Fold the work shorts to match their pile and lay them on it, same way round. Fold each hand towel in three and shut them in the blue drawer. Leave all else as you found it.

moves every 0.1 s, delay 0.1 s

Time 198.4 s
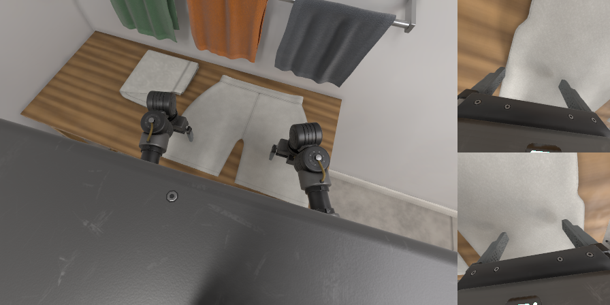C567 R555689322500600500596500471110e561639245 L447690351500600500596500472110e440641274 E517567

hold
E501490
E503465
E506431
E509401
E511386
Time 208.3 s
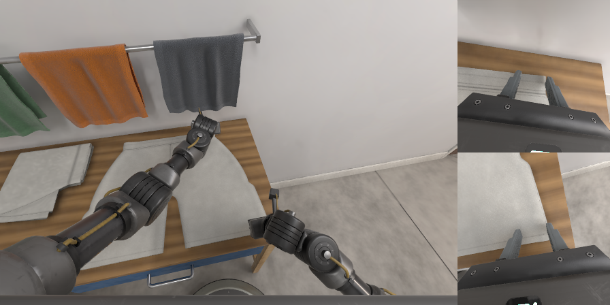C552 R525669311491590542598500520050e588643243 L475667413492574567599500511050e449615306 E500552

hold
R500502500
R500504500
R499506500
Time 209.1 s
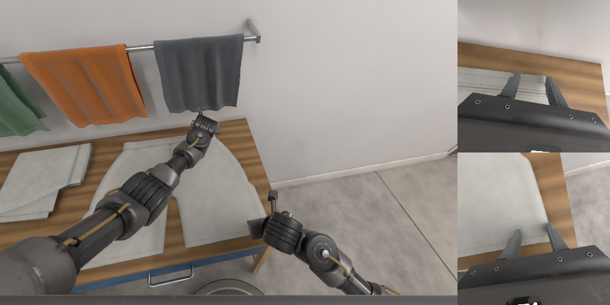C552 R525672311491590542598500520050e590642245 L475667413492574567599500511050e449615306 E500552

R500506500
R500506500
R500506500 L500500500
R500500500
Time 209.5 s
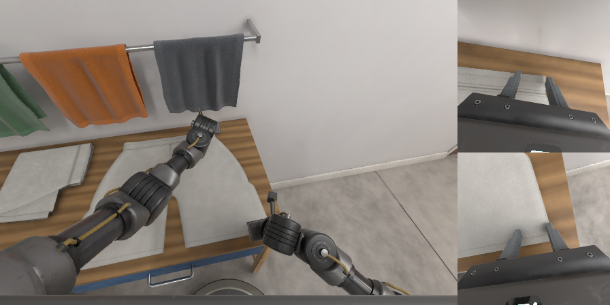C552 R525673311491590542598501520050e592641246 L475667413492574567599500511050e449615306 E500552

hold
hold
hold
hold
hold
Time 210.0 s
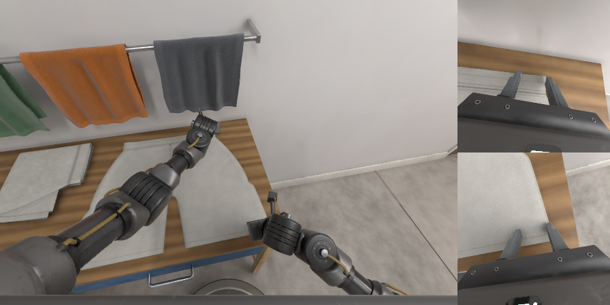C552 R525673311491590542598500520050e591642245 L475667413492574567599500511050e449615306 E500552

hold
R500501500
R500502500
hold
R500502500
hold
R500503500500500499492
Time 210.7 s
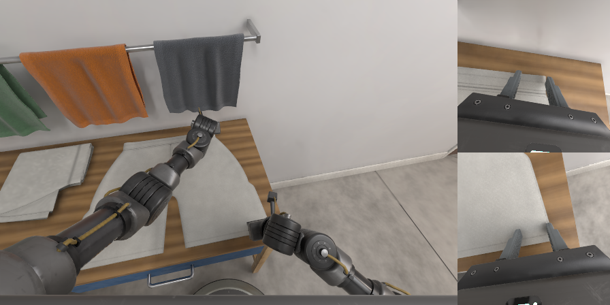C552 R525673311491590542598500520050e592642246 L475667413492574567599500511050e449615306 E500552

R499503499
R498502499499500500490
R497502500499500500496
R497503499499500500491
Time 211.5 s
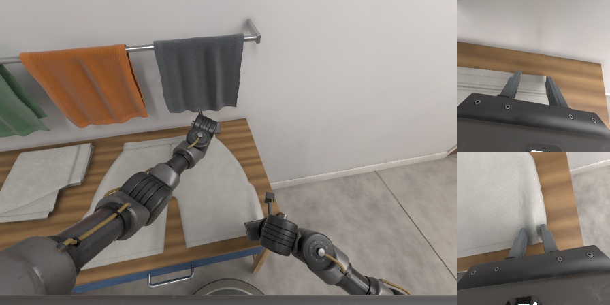C552 R523673311492590542598500520028e592641249 L475668413492574567599500511050e449615306 E500552

R497503499
R497502499499500500495
R497502499
R497503499500500499494
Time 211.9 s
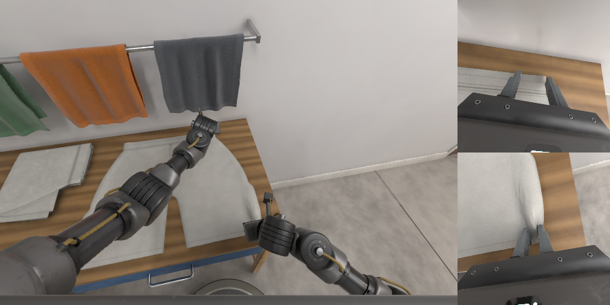C552 R522673310491590542598501520018e590642248 L475667413492574567599500511050e449615306 E500552

R497503499
R497503499500500500493
R496503499499500500493
R496503499499500500495
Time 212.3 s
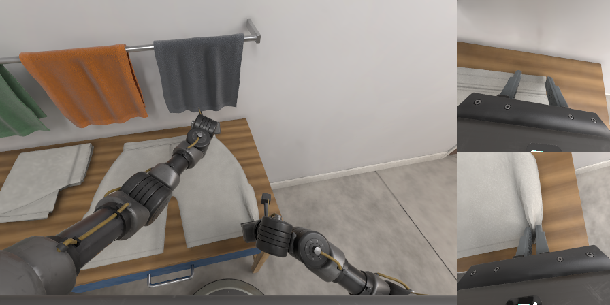C552 R520673310492590542598500519009e591641251 L475667413492574567599500511050e449615306 E500552

R496502499499499500495
hold
hold
R500503500
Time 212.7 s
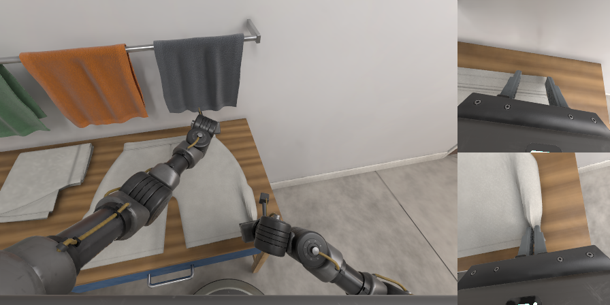C552 R519673310491590542598500520004e590642251 L475667413492574567599500511050e449615306 E500552

R500503500500500500490
hold
hold
hold
L500501500
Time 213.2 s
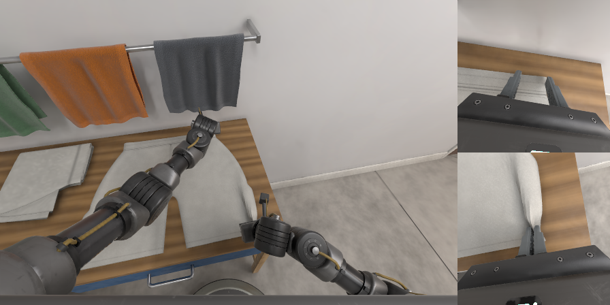C552 R519673310491590542598500520004e590641251 L475667413492574567599500511050e449615306 E500552

L500504499
L500506499
L500507499
L501506500
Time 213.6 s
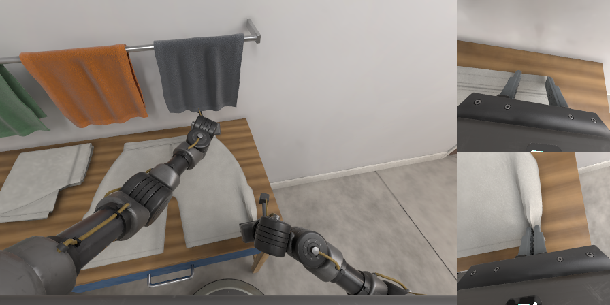C552 R519673310491590542598500520004e590641251 L475669413492574567599500511050e450615306 E500552

L501506500
L500506500
L500507500
L500506500
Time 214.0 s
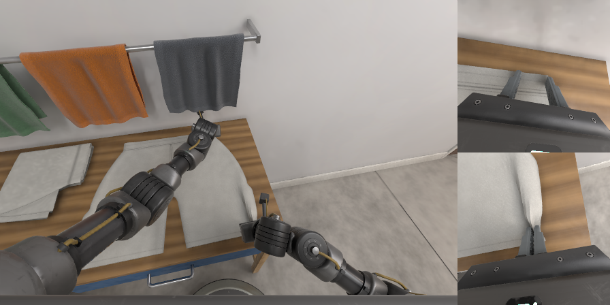C552 R519673310491590542598500520004e590641251 L475671413492574567599500511050e450615306 E500552

L500506500
L500507500
R500500500500500500500 L500500500
hold
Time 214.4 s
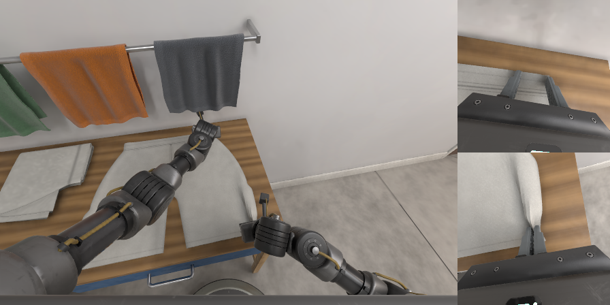C552 R520673310491590542598500520004e590641252 L475673413492574567599500511050e451614307 E500552

hold
hold
hold
hold
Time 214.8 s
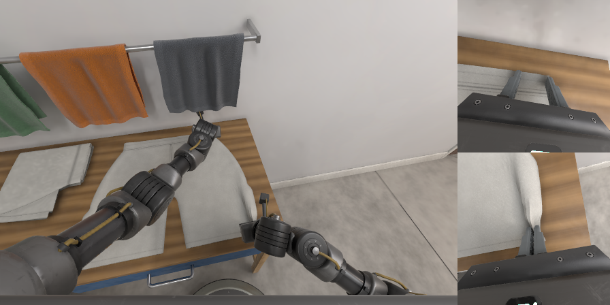C552 R519673310491590542598500520004e590641251 L475672413492574567599500511050e451614306 E500552

R500501501
L500502500
hold
L500503500
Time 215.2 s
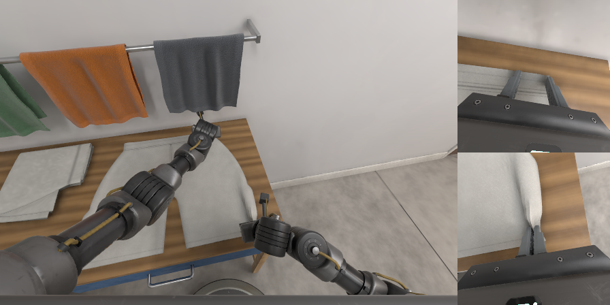C552 R519673310491590542598500520004e590641251 L475672413492574567599500511050e451614306 E500552

L500503500500500500492
L499503500
L498504500499500500490
L496504499499500500500
L496504499499500500490
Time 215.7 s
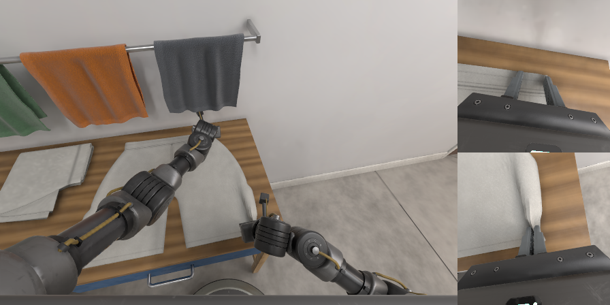C552 R519673310491590542598500520004e590641252 L475672413492574567599500511040e451615306 E500552

L495504499
L496504500500500500497
L495504500
L495504500499500500495
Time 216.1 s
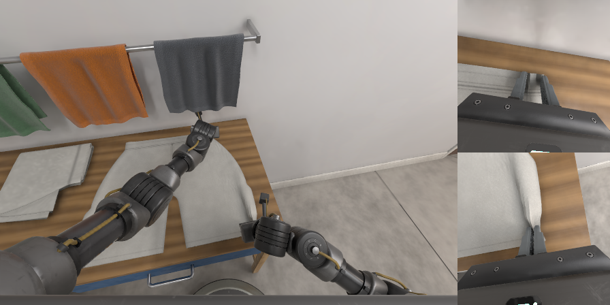C552 R519673310491590542598500520004e590641252 L473672413493574567599500511028e449616306 E500552

L495504500
L495504500499500500494
L494504500
L495504499499500500495
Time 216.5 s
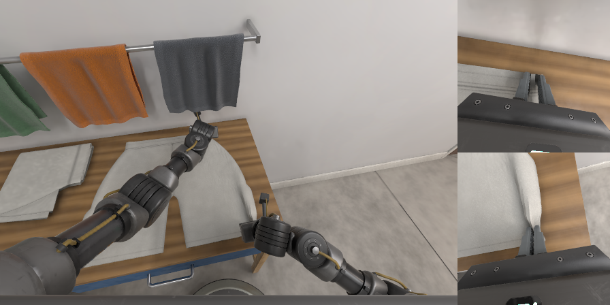C552 R519673310491590542598500520004e590641252 L472672413493574567599500511017e448616305 E500552

L495504499
L495504499499499501494
L494504500500499501494
L495505500
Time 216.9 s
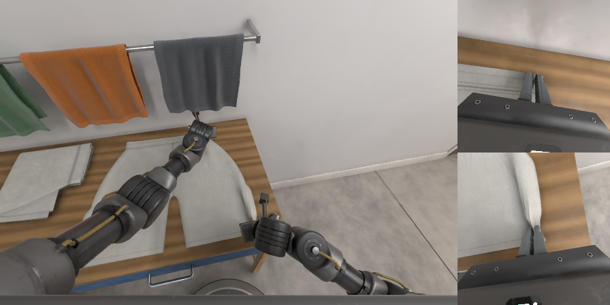C552 R519673310491590542598500520004e590641252 L471672412492574567599500511006e447617305 E500552

L495504500
L496504500499500500500
hold
hold
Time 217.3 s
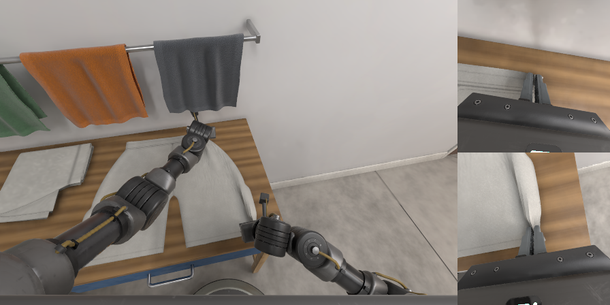C552 R519673310491590542598500520004e590641252 L470672412493574567599500511006e447617304 E500552

R497497500 L495501499
R494492500500499500500 L492498498
R489486499501498500500 L489493497500499500500
R486483498501498500500 L487488496501499500500
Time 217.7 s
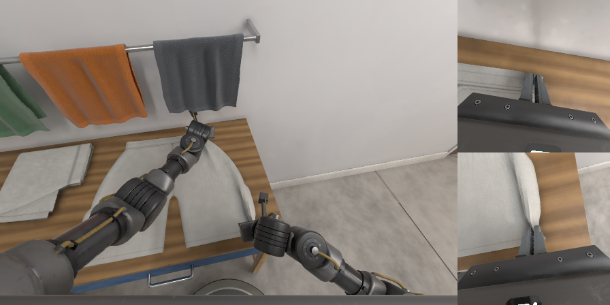C552 R518671310491590542598500521004e587642251 L468672411492574567599500511006e444619303 E500552

R484480497501498500500 L486485495502499501500
R484481498501498501500 L486486494
R483481498502497501500 L485488494501499501500
R483482498502497501500 L486489494501499500500
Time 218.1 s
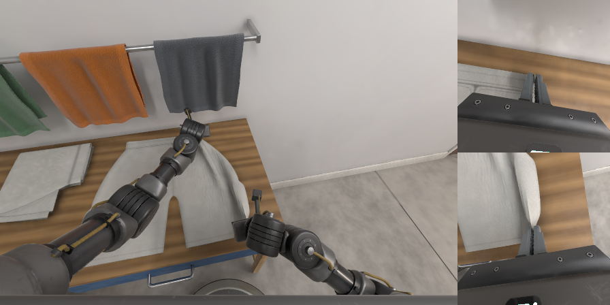C552 R512664309489589544597500524003e581643253 L463666409491573568599500512006e439623300 E500552

R483481498502497500500 L485489495502499500500
R482482498502497501500 L485490493502499500500
R481482497502497501500 L484490493501498500500
R481483497502498501500 L484490493501498500500
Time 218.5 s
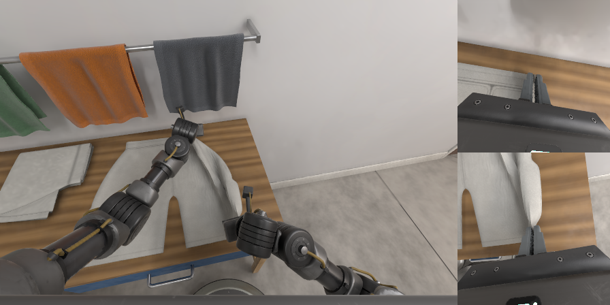C552 R505656308486588546596500528003e574644256 L457662406490571569599500514006e433625296 E500552

R481484498503498501500 L483492494
R481485498503497501500 L483495494501499501500
R480486498502497501500 L481497495
R480487497502497501500 L480499495501498500500
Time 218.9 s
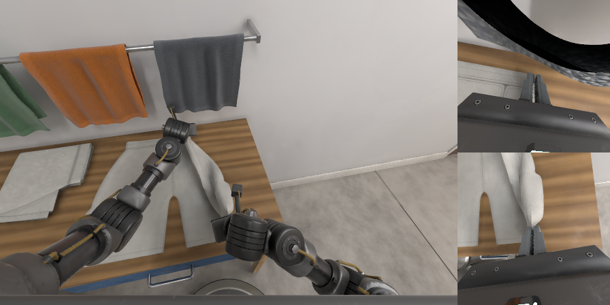C552 R497650307484586548595500531003e567643260 L450659404488571570599501516006e428627293 E500552

R480488498502497501500 L478499495
R480488498502497501500 L476499495
R480488498502497501500 L475501495500499500500
R479489498503496501500 L475500495500498500500
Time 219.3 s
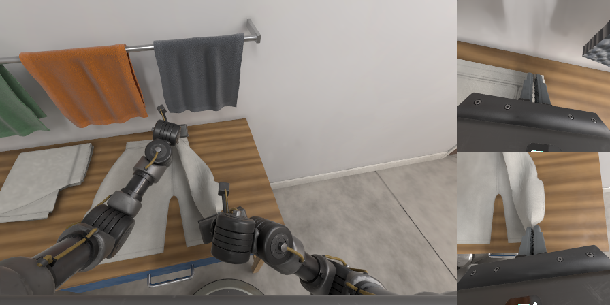C552 R489645306481585550594500535003e560642264 L441659402488570570599500517006e424629290 E500552

R479491498503496501500 L475500495
R480494498502497501500 L474500495
R480496498502497501500 L475501496500499500500
R480498499502496501500 L475502497
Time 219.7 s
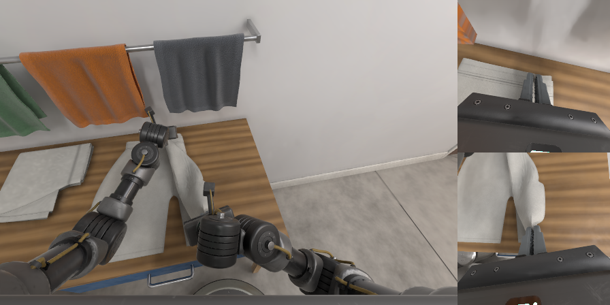C552 R481642306478582552592500539003e554640268 L431659400486570570598500519006e420631286 E500552

R480499500501496501500 L476504497499499500500
R480499501501497501500 L477506498498500500500
R480500501501497501500 L477508499
R480500501502497501500 L477510499499500500500
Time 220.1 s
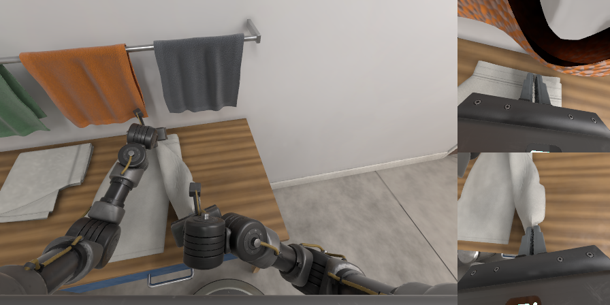C552 R473641306475581553590500543003e549638271 L422661399486571569598500520006e417631285 E500552

R481500502501496501500 L478511499499500500500
R481500502501496501500 L479512499498500500500
R482501503501497501500e494492515 L480513500498500499500
R483502504502498501500 L481515500497499499500
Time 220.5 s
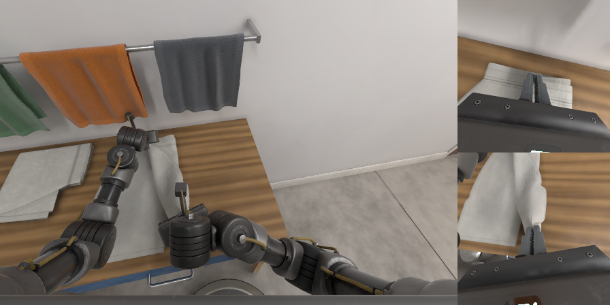C552 R465642307472580553588500547003e546636275 L413665399486573567598501519006e415631284 E500552

R486503505501498501500 L485513501
R490503503500498501500 L489510501498500500500
R495501502 L494505500
hold
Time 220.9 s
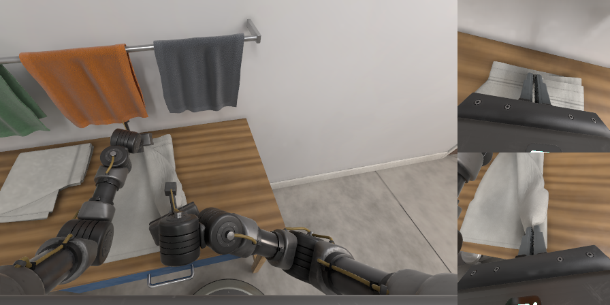C552 R460643308470579553587501549003e545634278 L407670399487575565598500520006e414630285 E500552

hold
hold
hold
hold
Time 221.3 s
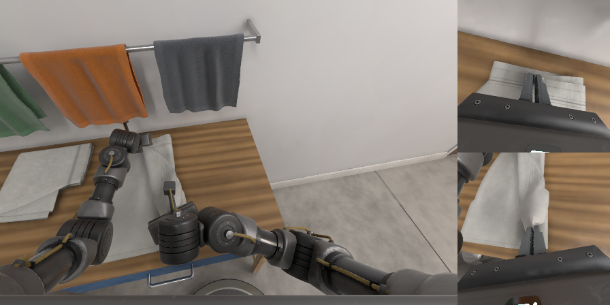C552 R460643308470579553587501549003e544634279 L407670399487575565598500520006e414630285 E500552

hold
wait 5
L499500500501500494500
L499499500501500488500
L499499500501501485500
